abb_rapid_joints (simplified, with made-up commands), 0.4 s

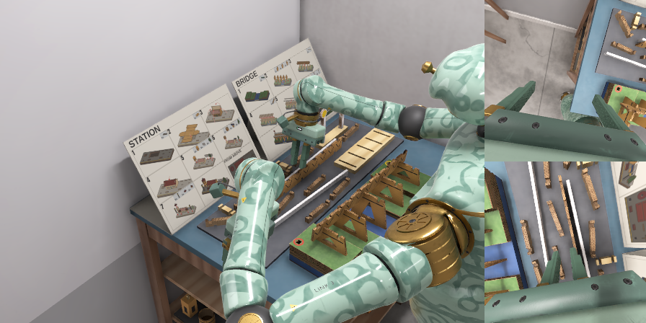R joints 70 16 -43 69 105 -126 -9, 602 -122 107, -1 26 -97, 100 0 -1, 20. L joints 73 67 -50 130 125 -126 101, 427 300 204, 20 0 -98, -1 -100 0, 110. Torso joints 272. Base. Camera -144 908 1037, 55 -59 -59, -75 -66 -5
T_ROB_R: MoveAbsJ [69.8,16.1,-43.0,69.2,104.5,-126.0,-8.9], v10, fine, tool0;
T_ROB_R: g_MoveTo 19.9;
T_ROB_L: MoveAbsJ [72.7,67.3,-50.2,130.1,125.1,-126.1,100.9], v10, fine, tool0;
T_ROB_L: g_MoveTo 110.0;
Set_torso [271.8];
Set_base [0.0,0.0,0.0];

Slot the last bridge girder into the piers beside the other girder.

T_ROB_R: MoveAbsJ [69.7,13.4,-41.3,60.3,96.9,-120.2,-19.2], v100, fine, tool0;
T_ROB_L: MoveAbsJ [72.6,67.4,-50.1,130.0,125.1,-126.0,100.8], v10, fine, tool0;
Set_base [0.2,0.0,0.0];
